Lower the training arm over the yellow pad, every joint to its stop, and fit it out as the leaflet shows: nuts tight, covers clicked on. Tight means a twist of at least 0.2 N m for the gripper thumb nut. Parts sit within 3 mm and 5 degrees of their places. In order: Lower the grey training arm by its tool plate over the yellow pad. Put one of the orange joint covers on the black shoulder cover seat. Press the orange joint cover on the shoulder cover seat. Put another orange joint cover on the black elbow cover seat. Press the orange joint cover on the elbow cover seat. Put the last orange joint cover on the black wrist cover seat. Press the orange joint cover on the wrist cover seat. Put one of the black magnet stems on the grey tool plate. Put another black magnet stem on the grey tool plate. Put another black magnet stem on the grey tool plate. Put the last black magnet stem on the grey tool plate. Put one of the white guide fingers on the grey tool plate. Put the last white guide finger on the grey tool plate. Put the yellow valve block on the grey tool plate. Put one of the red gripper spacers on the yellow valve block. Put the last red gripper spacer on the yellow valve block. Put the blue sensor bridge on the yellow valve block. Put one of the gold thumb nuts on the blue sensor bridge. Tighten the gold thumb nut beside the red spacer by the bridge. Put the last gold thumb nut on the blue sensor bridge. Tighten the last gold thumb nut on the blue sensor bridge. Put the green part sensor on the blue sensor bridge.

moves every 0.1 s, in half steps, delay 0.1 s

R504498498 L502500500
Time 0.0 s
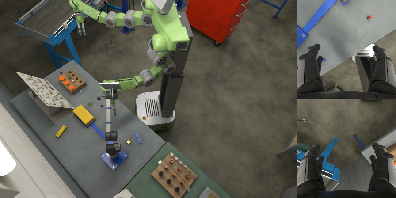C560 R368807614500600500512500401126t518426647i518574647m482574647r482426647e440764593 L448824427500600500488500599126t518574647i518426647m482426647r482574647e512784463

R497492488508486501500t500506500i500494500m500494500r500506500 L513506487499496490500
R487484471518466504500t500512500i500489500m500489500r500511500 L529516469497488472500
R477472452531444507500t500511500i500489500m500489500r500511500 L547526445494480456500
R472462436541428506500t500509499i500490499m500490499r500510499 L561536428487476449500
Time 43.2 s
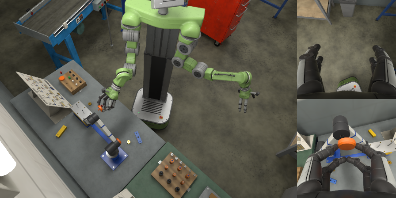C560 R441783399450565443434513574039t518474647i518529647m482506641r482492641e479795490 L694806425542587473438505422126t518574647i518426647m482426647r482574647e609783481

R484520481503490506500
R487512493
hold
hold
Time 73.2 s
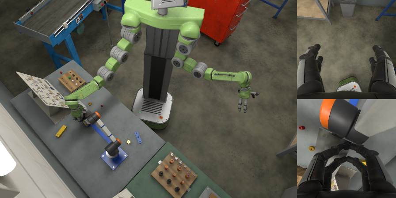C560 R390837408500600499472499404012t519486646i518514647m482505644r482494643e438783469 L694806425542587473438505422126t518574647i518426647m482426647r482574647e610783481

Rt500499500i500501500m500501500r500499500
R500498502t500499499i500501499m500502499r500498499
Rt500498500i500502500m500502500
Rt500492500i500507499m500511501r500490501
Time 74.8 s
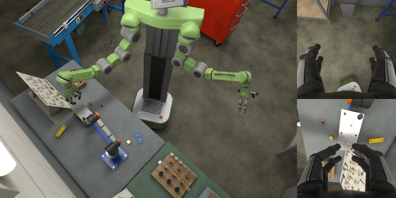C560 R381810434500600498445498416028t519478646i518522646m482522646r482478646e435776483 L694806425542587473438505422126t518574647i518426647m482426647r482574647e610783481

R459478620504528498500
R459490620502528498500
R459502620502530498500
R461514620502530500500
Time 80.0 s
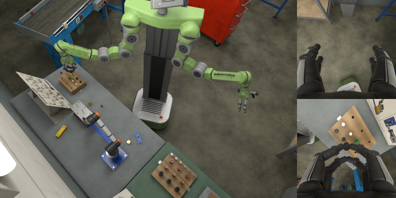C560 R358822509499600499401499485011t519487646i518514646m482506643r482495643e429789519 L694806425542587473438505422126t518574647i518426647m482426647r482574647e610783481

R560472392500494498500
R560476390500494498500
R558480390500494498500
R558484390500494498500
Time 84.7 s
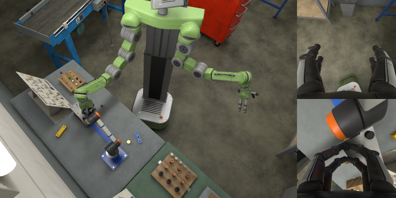C560 R403837422501600501405501468012t519487646i518514646m482506643r482495643e448793481 L694806425542587473438505422126t518574647i518426647m482426647r482574647e610783481

Rt500499500i500501500m500501500r500499500
R500498502t500499499i500502499m500502499r500498499
Rt500498500i500502500m500502500r500498500
Rt500493500i500507500m500510501r500490501
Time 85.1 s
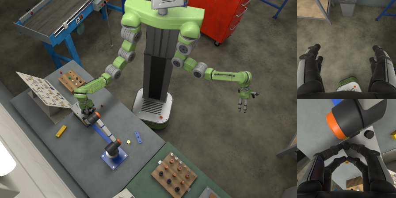C560 R403837422501600501405501468016t519484647i518517647m482508644r482493644e448792481 L694806425542587473438505422126t518574647i518426647m482426647r482574647e610783481

R500494502t500495500i500505500m500511502r500488502
R498472504i500503500m500510502r500489502
R497446508t500499500m500506502
R490428521r500496501
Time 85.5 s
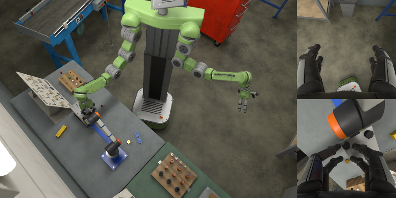C560 R403834422501600501405501468027t519479646i518522646m482518645r482482645e448791481 L694806425542587473438505422126t518574647i518426647m482426647r482574647e610783481

R484426538m500502501
R473430559
R463438578500502500500
R455448593
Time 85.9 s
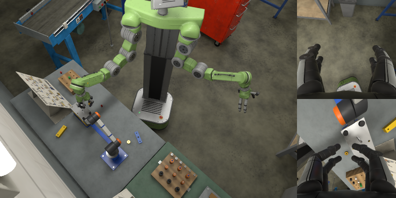C560 R401821428501600500405501468028t519478647i518522646m482521646r482478646e447783484 L694806425542587473438505422126t518574647i518426647m482426647r482574647e610783481

R450458605
R448470609
R448482609502502500500
R446498610
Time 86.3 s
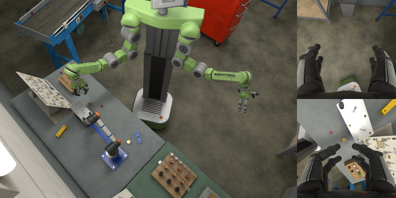C560 R389810451500600499405500469028t519478647i518522646m482521647r482478646e445776496 L694806425542587473438505422126t518574647i518426647m482426647r482574647e610783481

R446514612
R446528612
R450540607
R452550603502502502500
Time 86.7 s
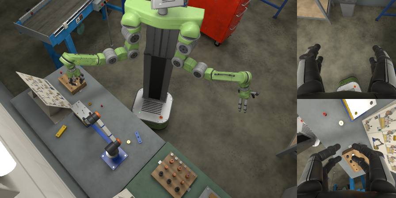C560 R378812474501600499405500470028t519478647i518522646m482521647r482478646e442777506 L694806425542587473438505422126t518574647i518426647m482426647r482574647e610783481

R451558601
R453562599
R455566597500502502500
R458572590
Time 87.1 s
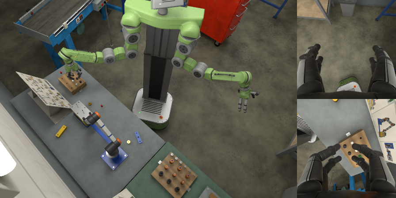C560 R367825496501600500404501471028t519478647i518522646m482521647r482478646e438785514 L694806425542587473438505422126t518574647i518426647m482426647r482574647e610783481

R462576584
R472578563
R482574540500502502500
R492562517
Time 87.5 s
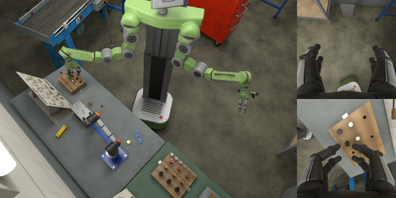C560 R359841513501600500404501471028t519478647i518522646m482521647r482478646e434793520 L694806425542587473438505422126t518574647i518426647m482426647r482574647e610783481

R498546504
R502530500
R502514500
hold
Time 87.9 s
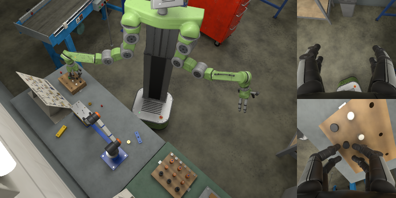C560 R358852515501600500404500472028t519478647i518522646m482521647r482478646e434797521 L694806425542587473438505422126t518574647i518426647m482426647r482574647e610783481

hold
hold
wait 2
R502500500
hold
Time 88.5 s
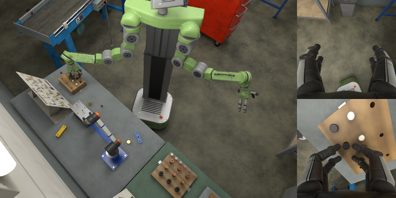C560 R358852515500600500404500472028t519478647i518522646m482521647r482478646e435798521 L694806425542587473438505422126t518574647i518426647m482426647r482574647e610783481

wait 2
R500500502t500505500i500496500m500495500r500504500
R500502504
R502502504500498500500t500505500i500495500m500495500r500504500
R502500502t500505500i500495500m500495500r500504500
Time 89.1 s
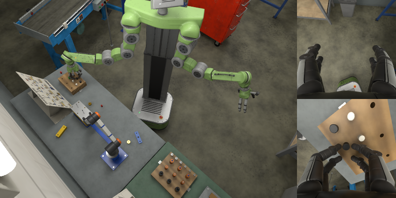C560 R358853515500600500404500472021t519482647i518519646m482518647r482481646e435798521 L694806425542587473438505422126t518574647i518426647m482426647r482574647e610783481

Rt500505500i500495500m500495500r500504500
Rt500502500i500498500m500495500r500504500
Rt500499500i500501500m500495500r500504500
Rr500504501
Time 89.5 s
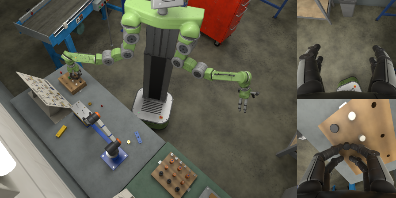C560 R359853515500600500404500471015t519485647i518516647m482513647r482485646e435798521 L694806425542587473438505422126t518574647i518426647m482426647r482574647e610783481

Rt500502499i500498499m500499499r500502500
R500498502t500509497i500488496m500491496r500508496
R500490502t500516494i500478491m500482491r500517491
R500478502t500519491i500473487m500477487r500522488
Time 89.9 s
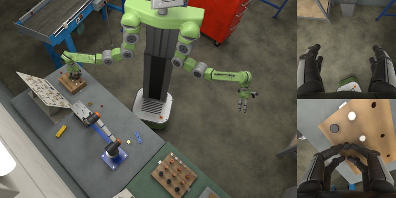C560 R358853515500600500404500471014t519486647i518516647m482508645r482490646e435798521 L694806425542587473438505422126t518574647i518426647m482426647r482574647e610783481

R502458502m500481489
R500440500t500518491i500473487
R500430498
R501426492
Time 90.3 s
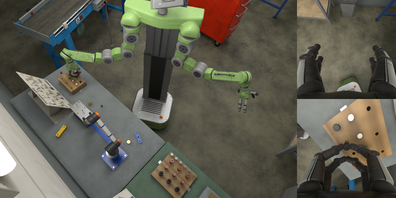C560 R358845515500600500404500471012t519487646i518515646m482504644r482493644e434795521 L694806425542587473438505422126t518574647i518426647m482426647r482574647e610783481

R505432465
R508438433500498498500
R511448405500496498500t500515493i500477489m500485492r500515492
R511456388500496500500t500514494i500479491m500487494r500513494
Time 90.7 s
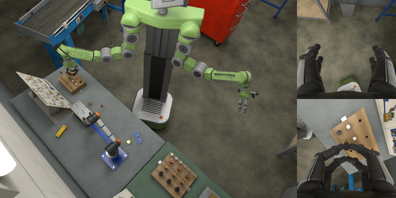C560 R359830507500600500404500471012t519487646i518515646m482504644r482493644e433788518 L694806425542587473438505422126t518574647i518426647m482426647r482574647e610783481

R513462380t500508497i500487495m500495498r500505498e493468448 Le500502500
R513464380500496500500
R513466382t500510496i500486494m500493496r500507497
R513466382498496500500t500512495i500483493m500490495r500510496
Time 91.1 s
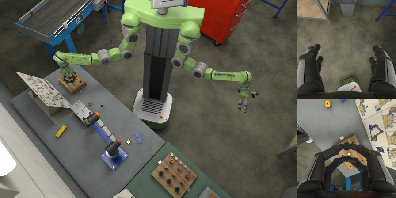C560 R362821482500600501405500468013t519486647i518515646m482504644r482492644e431782506 L694806425542587473438505422126t518574647i518426647m482426647r482574647e610783481

R513464380t500514494i500480492m500488494r500512494
R513466380498496500500t500515493i500478490m500485492r500515493
R513474382498496500500t500517492i500476489m500483491r500517491
R514484390t500519491i500473487m500481489r500519490e490464439 Le500502500
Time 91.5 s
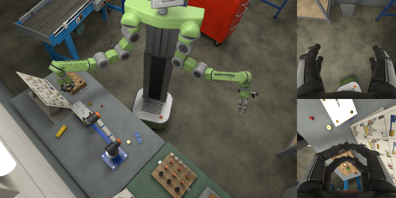C560 R364815458500600501406500466012t519487647i518515646m482504644r482493644e427775492 L694806425542587473438505422126t518574647i518426647m482426647r482574647e610783481

R510504419498498500500
R505520451
R502522480496498502500
R500514498
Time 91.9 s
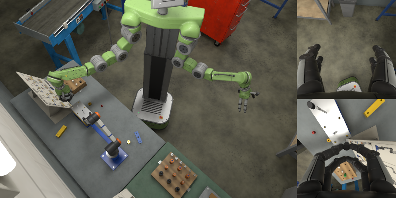C560 R367815436501600502407501464012t519487646i518515646m482504644r482493644e426770481 L694806425542587473438505422126t518574647i518426647m482426647r482574647e610784481

Rt500516493i500477490m500485492r500515493
Rt500510496i500485494m500492497r500508497
Rt500508497i500487496m500495498r500505498
hold
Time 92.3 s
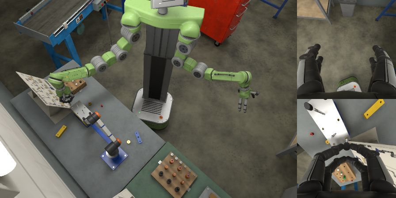C560 R366817436500600500407500464012t519487647i518515646m482504644r482493644e426772482 L694806425542587473438505422126t518574647i518426647m482426647r482574647e610784481

R500500502i500487495m500494497
R502510502
R502522504500500498500
R502528504
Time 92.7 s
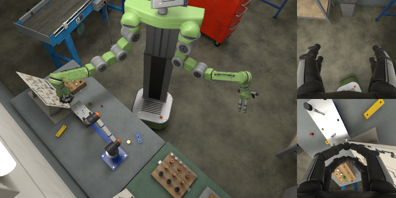C560 R367818436500600500407500464013t519486647i518515647m482504644r482492645e426772482 L694806425542587473438505422126t518574647i518426647m482426647r482574647e610784481

R500524504
R500520502
R500516502
R502516502
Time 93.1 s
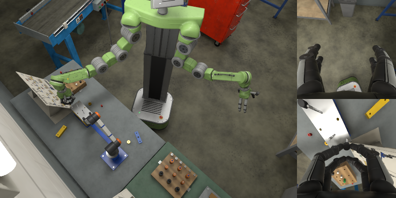C560 R367824436501600500407501464013t519486647i518515647m482504644r482492645e426775482 L694806425542587473438505422126t518574647i518426647m482426647r482574647e610784481

R502522504
R500532502
R500540502
R500538502t500510496i500486495m500493497r500507497
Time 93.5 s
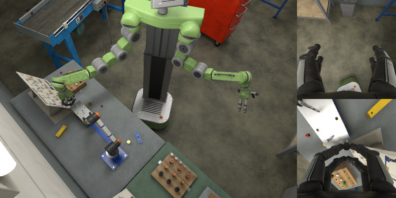C560 R367828436501600500407501464013t519486647i518515647m482504644r482492645e427778482 L694806425542587473438505422126t518574647i518426647m482426647r482574647e610784481

R500532502t500509496i500487495m500494497r500506497
R502522502
R502512502
hold
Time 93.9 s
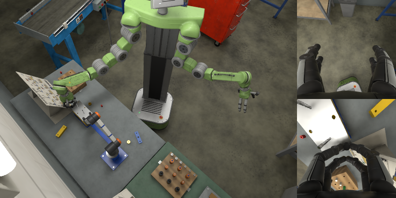C560 R367836436501600500407501464013t519486647i518515647m482504644r482492644e427780483 L694806425542587473438505422126t518574647i518426647m482426647r482574647e610784481

hold
hold
Rt500507497i500490496m500495498r500505498
R502498502502500500500t500502499i500497499m500498499r500502499
Rt500499500i500501500m500501500r500499500
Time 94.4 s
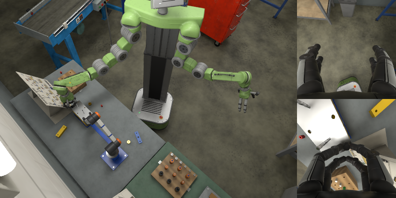C560 R367837436501600500407501464013t519486647i518515647m482504644r482492644e427781483 L694806425542587473438505422126t518574647i518426647m482426647r482574647e610784481

R500498502500500500500t500499500i500501500m500501500r500499500
Rt500498500i500501500m500502500r500498500
Rt500498500i500502500m500503500r500498500
Rt500494500i500505500m500508501r500493501
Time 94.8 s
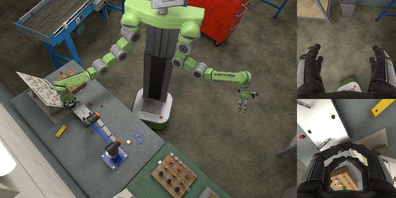C560 R367837436501600501407501464017t519484647i518517647m482506644r482490645e427780482 L694806425542587473438505422126t518574647i518426647m482426647r482574647e610784481

R500494504i500506500m500513501r500490501
R500476504i500503500m500512502
R501460510r500494501
R503460530500502500500m500505501
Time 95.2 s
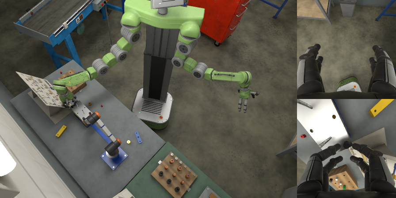C560 R367834436500600500407501464028t519478647i518522647m482518646r482481646e427780483 L694806425542587473438505422126t518574647i518426647m482426647r482574647e610784481

R503470556r500498501
R502488584500502500500
R500504606500504500500
R501514618r500499500
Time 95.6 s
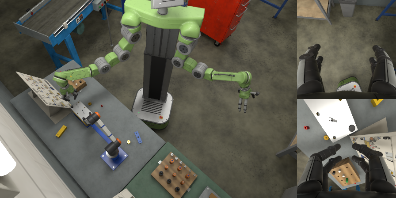C560 R367829447500600500406500465028t519478647i518522647m482522647r482479647e429783489 L694806425542587473438505422126t518574647i518426647m482426647r482574647e610784481

R501518620502504498500
R503520618502504498500
R501522616502504498500
R501522616502504500500
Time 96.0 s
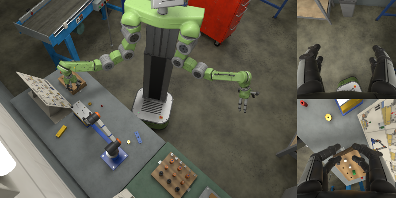C560 R367833475500600499405500468028t519478647i518522647m482522647r482478647e435791503 L694806425542587473438505422126t518574647i518426647m482426647r482574647e610784481

R501526618502504500500
R503532612
R501540598502504500500
R500548566
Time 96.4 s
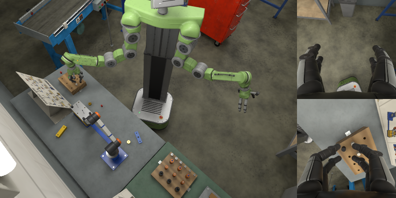C560 R367839499500600500404499471028t519478647i518522647m482522647r482478647e439796514 L694806425542587473438505422126t518574647i518426647m482426647r482574647e610784481

R501552536
R502550516
R500540504500500500500
R500524502
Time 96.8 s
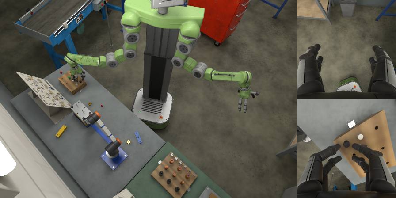C560 R368850506500600500404500472028t519478647i518522647m482522647r482478647e442802518 L694806425542587473438505422126t518574647i518426647m482426647r482574647e610784481

R500512502
R502504502
R502502502
hold
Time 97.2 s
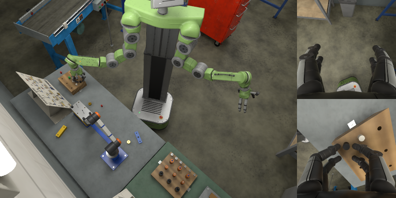C560 R367852506500600500404500472028t519478647i518522647m482522647r482478647e442803518 L694806425542587473438505422126t518574647i518426647m482426647r482574647e610784481

hold
R500500502t500503500i500496500m500497500r500503500
R500502502t500505500i500494500m500495500r500505500
R500502502t500505500i500494500m500495500r500505500
Rt500505500i500494500m500495500r500505500
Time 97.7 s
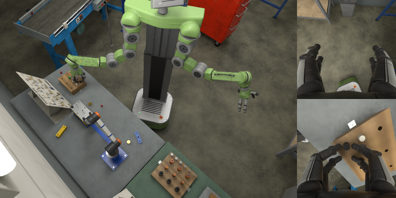C560 R367853506500600500404500472022t519481647i518519647m482520647r482480647e442803518 L694806425542587473438505422126t518574647i518426647m482426647r482574647e610784481

R500500502t500505500i500494500m500495500r500505500
Rt500501500i500499500m500495500r500505500
Ri500499499m500495500r500505500
Rt500505498i500493497m500496498r500504498
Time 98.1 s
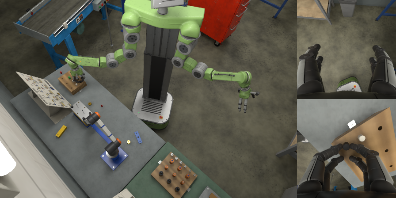C560 R367853506500600500404500472015t519484647i518516648m482514647r482486647e442803518 L694806425542587473438505422126t518574647i518426647m482426647r482574647e610784481

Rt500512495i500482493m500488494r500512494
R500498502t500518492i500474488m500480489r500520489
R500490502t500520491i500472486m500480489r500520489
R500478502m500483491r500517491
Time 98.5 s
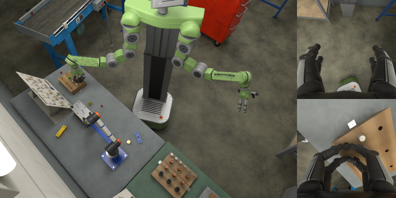C560 R367853506500600500404500472012t519486647i518514647m482506643r482494643e442803518 L694806425542587473438505422126t518574647i518426647m482426647r482574647e610784481

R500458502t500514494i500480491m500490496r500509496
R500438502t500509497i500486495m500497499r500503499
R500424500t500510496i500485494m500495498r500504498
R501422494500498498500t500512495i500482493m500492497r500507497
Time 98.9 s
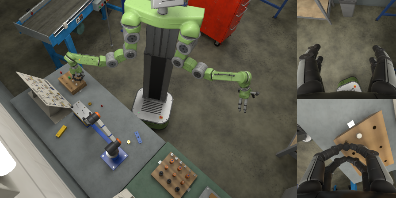C560 R367845506499600500404500472012t519486647i518514647m482506644r482494643e441800518 L694806425542587473438505422126t518574647i518426647m482426647r482574647e610784481

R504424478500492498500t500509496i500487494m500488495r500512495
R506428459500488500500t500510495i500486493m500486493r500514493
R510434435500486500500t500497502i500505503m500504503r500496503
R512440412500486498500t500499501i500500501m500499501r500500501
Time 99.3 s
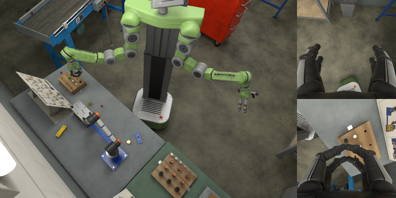C560 R368828501499600500406499467000t519493644i518504643m482505644r482494644e439791516 L694806425542587473438505422126t518574647i518426647m482426647r482574647e610784481

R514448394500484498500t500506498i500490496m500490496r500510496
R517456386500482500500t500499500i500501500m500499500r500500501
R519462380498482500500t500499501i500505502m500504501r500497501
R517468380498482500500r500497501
